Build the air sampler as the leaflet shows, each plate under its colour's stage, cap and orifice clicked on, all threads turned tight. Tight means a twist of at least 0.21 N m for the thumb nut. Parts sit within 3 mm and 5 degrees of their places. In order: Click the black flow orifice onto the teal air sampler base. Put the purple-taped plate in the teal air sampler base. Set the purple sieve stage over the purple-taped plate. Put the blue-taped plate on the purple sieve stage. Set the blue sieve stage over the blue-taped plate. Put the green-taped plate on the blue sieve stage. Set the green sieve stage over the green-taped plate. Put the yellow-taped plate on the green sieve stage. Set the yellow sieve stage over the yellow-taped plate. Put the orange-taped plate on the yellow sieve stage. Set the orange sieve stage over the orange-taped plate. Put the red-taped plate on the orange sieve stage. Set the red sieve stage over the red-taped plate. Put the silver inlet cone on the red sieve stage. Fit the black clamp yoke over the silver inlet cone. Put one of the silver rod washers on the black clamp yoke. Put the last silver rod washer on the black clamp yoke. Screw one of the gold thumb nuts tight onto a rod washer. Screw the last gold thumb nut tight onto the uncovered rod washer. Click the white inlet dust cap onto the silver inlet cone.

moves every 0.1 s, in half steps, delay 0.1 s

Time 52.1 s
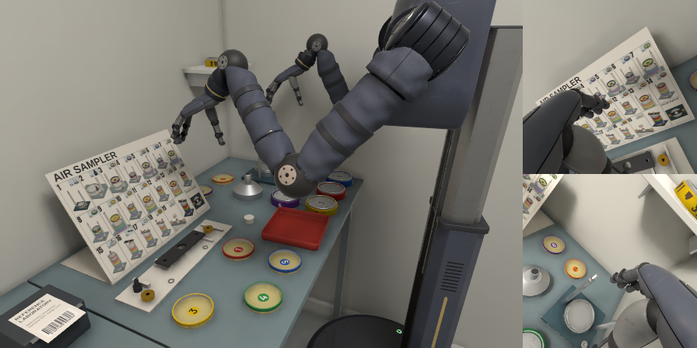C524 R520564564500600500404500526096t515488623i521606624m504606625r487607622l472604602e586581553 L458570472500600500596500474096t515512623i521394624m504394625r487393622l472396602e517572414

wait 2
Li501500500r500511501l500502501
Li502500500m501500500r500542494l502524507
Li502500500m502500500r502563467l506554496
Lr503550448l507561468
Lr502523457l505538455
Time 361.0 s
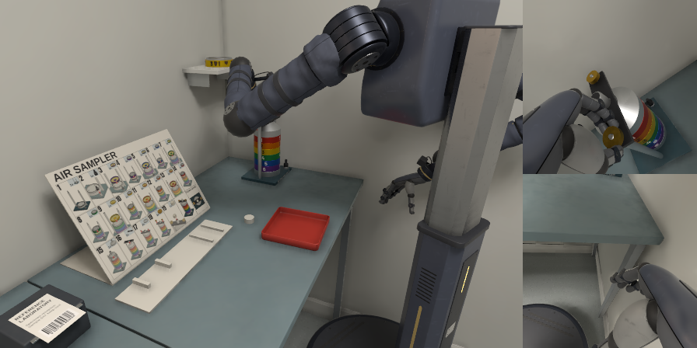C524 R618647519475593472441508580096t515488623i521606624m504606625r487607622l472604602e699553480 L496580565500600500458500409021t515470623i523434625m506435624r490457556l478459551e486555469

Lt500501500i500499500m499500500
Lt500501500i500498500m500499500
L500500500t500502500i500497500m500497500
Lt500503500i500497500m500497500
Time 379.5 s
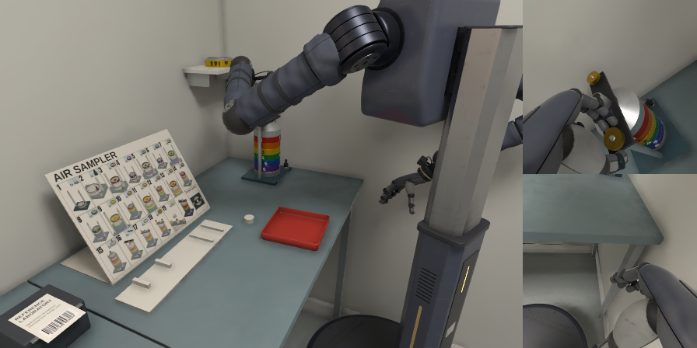C524 R618647519475593472441508580096t515488623i521606624m504606625r487607622l472604602e699553480 L496580565500600499458499409035t516478624i523428625m506428625r490459563l478460556e485554469

Lr500500502l501500502
Lr500500502
Lr500500502l500500502
L500496500r500501501
L500478500r500501501l500500501
L501460502t500503500i501497500m500497500
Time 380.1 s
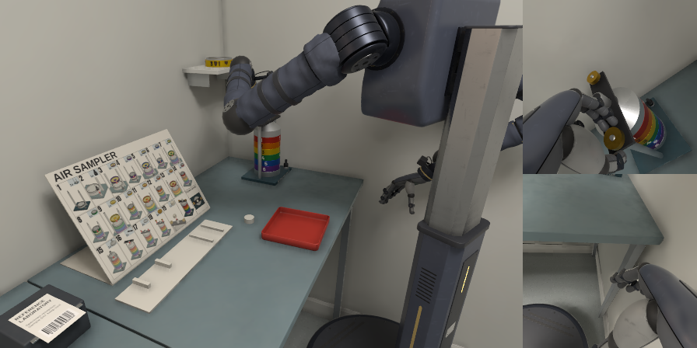C524 R618647519475593472441508580096t515488623i521606624m504606625r487607622l472604602e699553480 L496579565500600499458499409035t515478624i523428625m506428625r490459566l478460559e485554470

L503450507
L507452515500496500500i500498500
L509470518500486500500
L511490520500476500500
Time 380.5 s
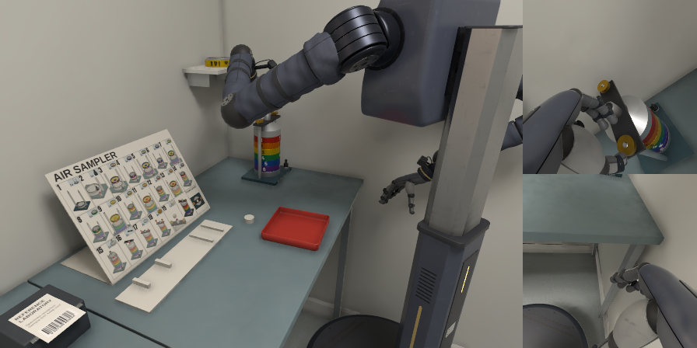C524 R618647519475593472441508580096t515488623i521606624m504606625r487607622l472604602e699553480 L497569567500600499460499408040t515481624i524426625m506425625r490460566l478461559e484550474

L514500527500468500500
L516502536500464500500
L520502541500464500500
L521502542500464500500
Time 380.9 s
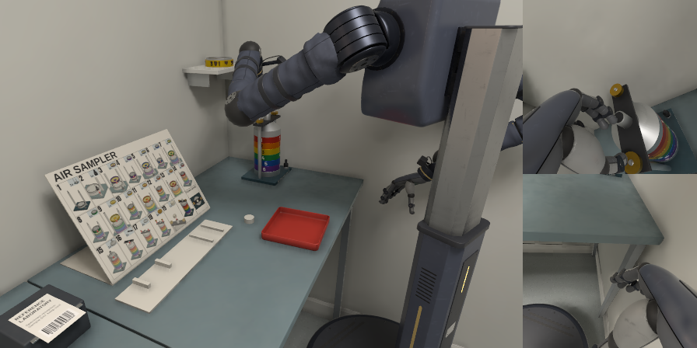C524 R618647519475593472441508580096t515488623i521606624m504606625r487607622l472604602e699553480 L500569574500600499483499401040t515481624i523426625m506425625r490460566l478461559e488551479

L520500541501464502500
L520500541501464502500
L520500541501466502500
L518500539501466502500
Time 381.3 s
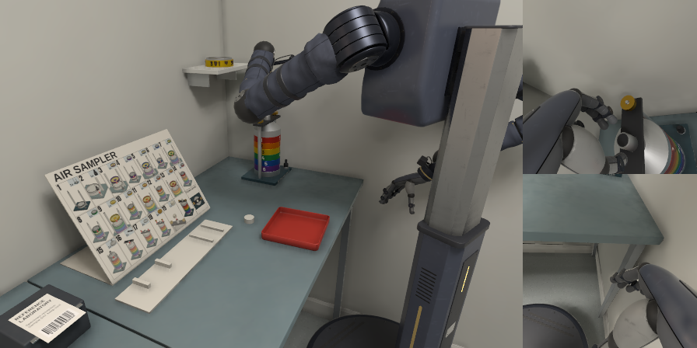C524 R618647519475593472441508580096t515488623i521606624m504606625r487607622l472604602e699553480 L505569583500600499510499401040t515481624i523426625m506425625r490460566l478461559e494550487

L518502539500464500500
L520502541500464500500
L518500539501466502500
L518500535501470502500
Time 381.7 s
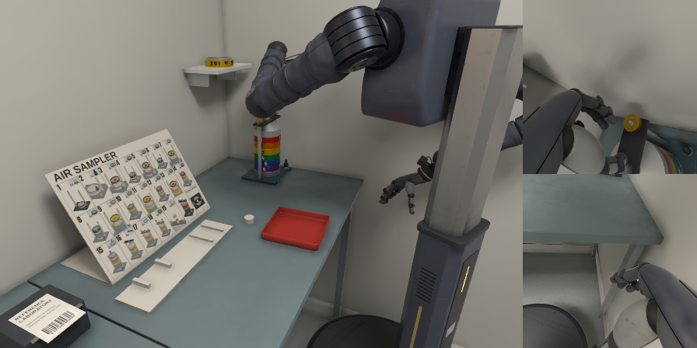C524 R618647519475593472441508580096t515488623i521606624m504606625r487607622l472604602e699553480 L509570591500600500536499407040t515481624i523426625m506425625r490460566l478461559e502548495

L514502527500476500500e523482528
L508500519500482500500e511480520
L503500510e503486510
hold
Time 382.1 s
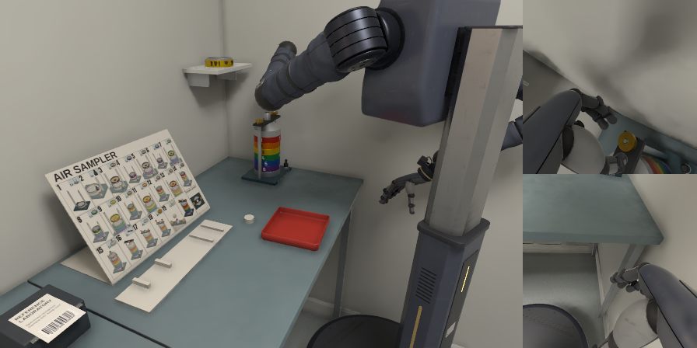C524 R618647519475593472441508580096t515488623i521606624m504606625r487607622l472604602e699553480 L511570597500600500551500414040t515481624i523426625m506425625r490460566l478461559e506544500

hold
hold
L500522497
L500542497
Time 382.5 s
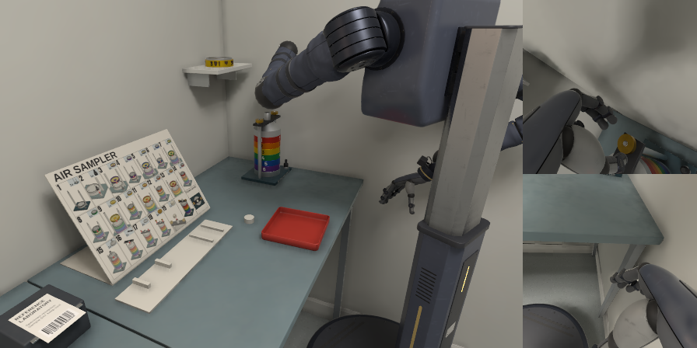C524 R618647519475593472441508580096t515488623i521606624m504606625r487607622l472604602e699553480 L512571597500600500551500414040t515481624i523426625m506425625r490460566l478461559e506545500

L499548498500498500500
L499540498
L502526499
hold
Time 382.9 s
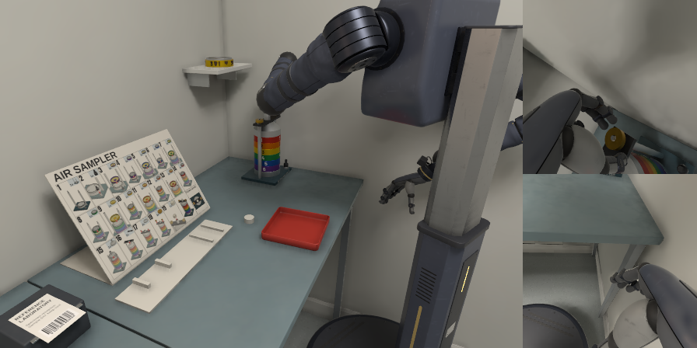C524 R618647519475593472441508580096t515488623i521606624m504606625r487607622l472604602e699553480 L511580597500600500552500414040t515481624i523426625m506425625r490460566l478461559e507549498

hold
Lt500496500i500504500m500503500
Lt500488500i500512500m500511500
Lt500488500i500512500m500511500
Lt500489500i500510500m500511500
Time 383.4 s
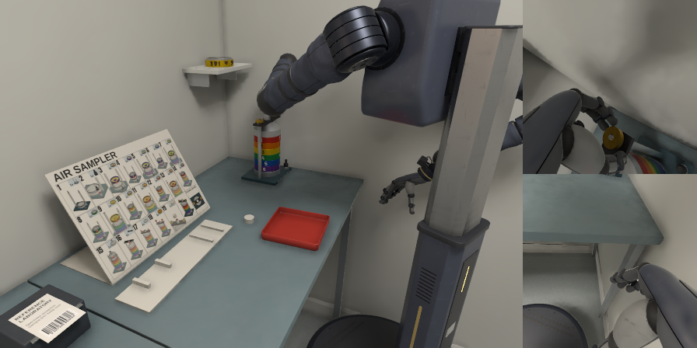C524 R618647519475593472441508580096t515488623i521606624m504606625r487607622l472604602e699553480 L512580597500600500552500414026t515474624i524433626m506432625r490460566l478461559e507549498

Lt501493497i499503498m500502498r500500499
Lt502477491i498510496m500509495r500500497l501500498
Lt504463482i497517492m499515491
Li498519493m499517492r500500497l501500497
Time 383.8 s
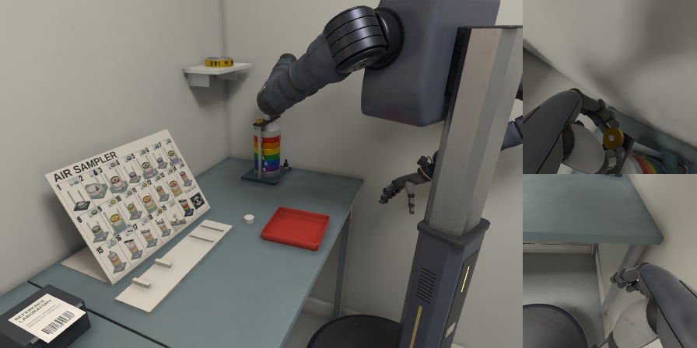C524 R618647519475593472441508580096t515488623i521606624m504606625r487607622l472604602e699553480 L512580597500600500552500414022t516471624i523434625m506433625r490460564l479460558e507549498

Lt504463483i497521492m499519492r500500497
Lr500500497l500500498
Lr500500497l500500498
Lr500500497l500500498
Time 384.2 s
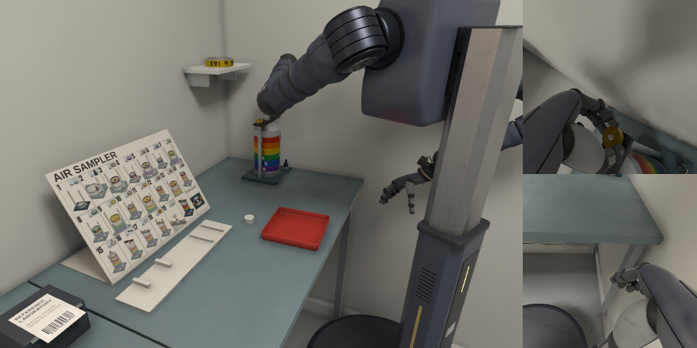C524 R618647519475593472441508580096t515488623i521606624m504606625r487607622l472604602e699553480 L512580597500600500552500414020t516470624i523435625m504435624r490460561l479460555e507549498

hold
Lr500499498l500499498
hold
hold
L499496498t503463482m501517493r499499498l500499499
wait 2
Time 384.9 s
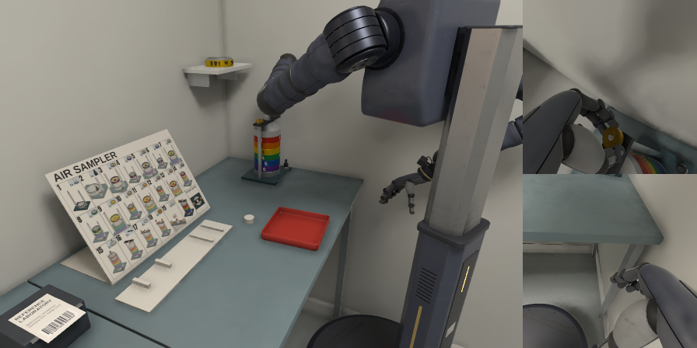C524 R618647519475593472441508580096t515488623i521606624m504606625r487607622l472604602e699553480 L512580597500600500552500414020t516470624i523435625m505435625r490459557l478459552e507549498

L499496498501502502500m501517492r500498499l500499499
L497496500501514502500
L497496500500526500500
L500496500502532499500
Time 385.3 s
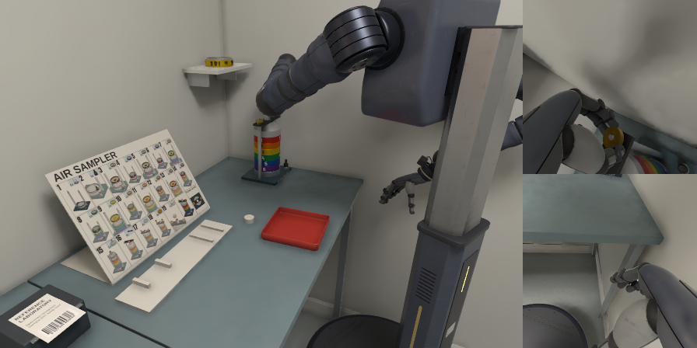C524 R618647519475593472441508580096t515488623i521606624m504606625r487607622l472604602e699553480 L511580596500600500543500410020t518470624i523434625m506435624r490457556l478458551e505549497

L500498500502534499500
L500498500500534500500t498463482
L500496500500534500500
L503496500500534500500
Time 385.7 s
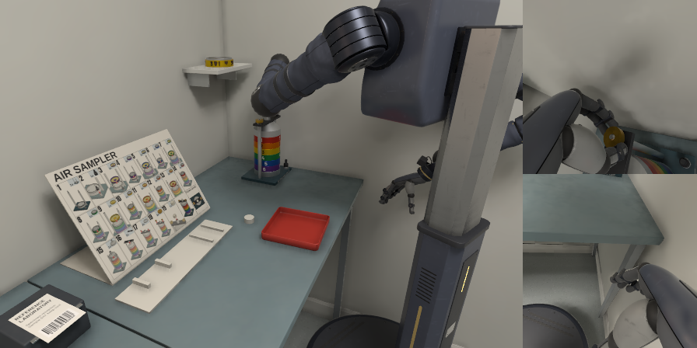C524 R618647519475593472441508580096t515488623i521606624m504606625r487607622l472604602e699553480 L512580597500600500520500402020t520470624i522435625m506436624r490457556l478458551e502549495

L499498498500530500500t495463482m500516493
L499498498502518499500
hold
L499498498500502500500t492463482i499519493
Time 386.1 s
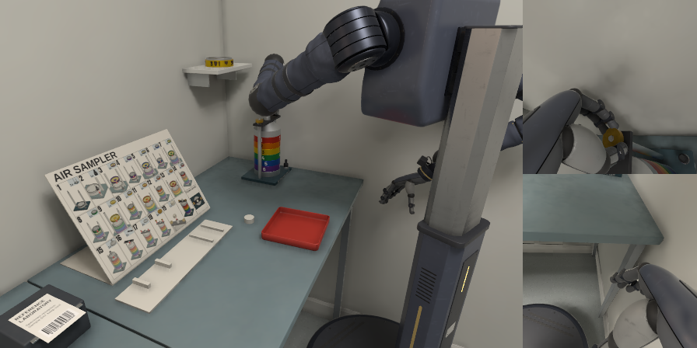C524 R618647519475593472441508580096t515488623i521606624m504606625r487607622l472604602e699553480 L512580597500600501506501400019t521470624i522436625m506435624r490457556l478458551e501548495

hold
Lt496472489i499514496m500512495
Lt497490497i498504499m500505498
Lt500501500i498498500m500499500
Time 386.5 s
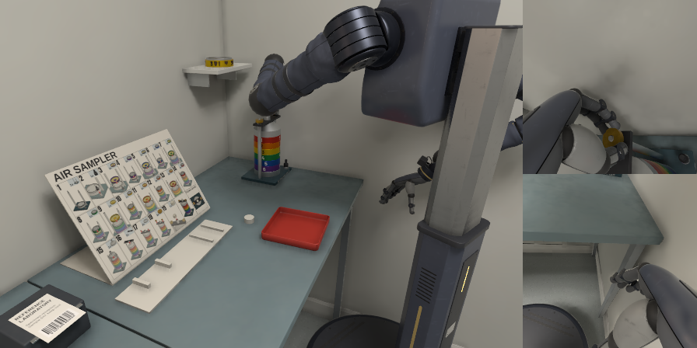C524 R618647519475593472441508580096t515488623i521606624m504606625r487607622l472604602e699553480 L512580597500600501506501400019t522470624i524437625m506435624r490457556l478458551e501548495

L499498498t499502500i498497500m500498500
Lt499503500i499497500m500497500
Lt499503500i499496500m500496500
Lt496506500i500494500m501494500r500502504l500502503
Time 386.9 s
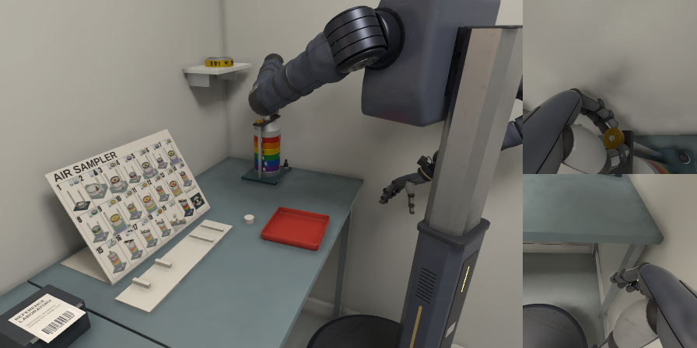C524 R618647519475593472441508580096t515488623i521606624m504606625r487607622l472604602e699553480 L511580597500600501506501400027t522474624i523432625m505432625r490457556l478458551e501548495

Lt495505500i501495500m501496500l501503505
Lt495503500i501498500m501499500r500502507l500501503
Lr500500504l501501505
Lt498500500r500500502
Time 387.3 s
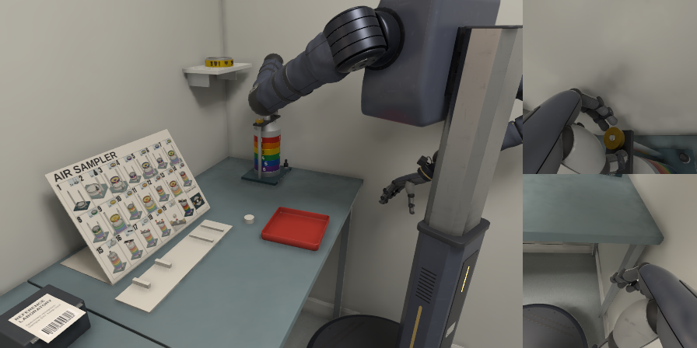C524 R618647519475593472441508580096t515488623i521606624m504606625r487607622l472604602e699553480 L511580597500600501506501400035t516478624i523428625m507428625r490459562l478460555e501548495

Lr500500502l501501504
Lr500500502
Lr500500502
Lr500500502
L502502499
hold
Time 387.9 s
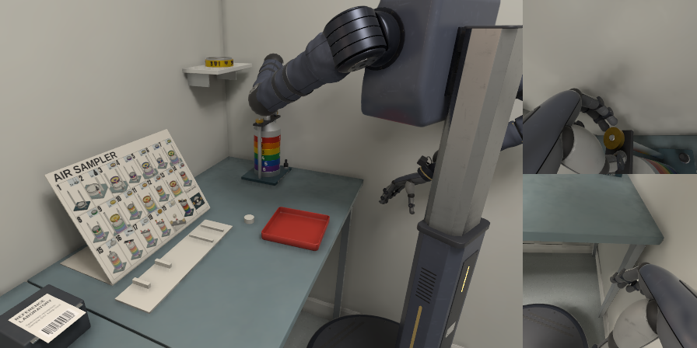C524 R618647519475593472441508580096t515488623i521606624m504606625r487607622l472604602e699553480 L511580597500600501506501400035t515478624i523428625m507428625r490459565l479461559e501548495

hold
L500500500
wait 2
L500476500
L499452493t500504500i500496500m500495500
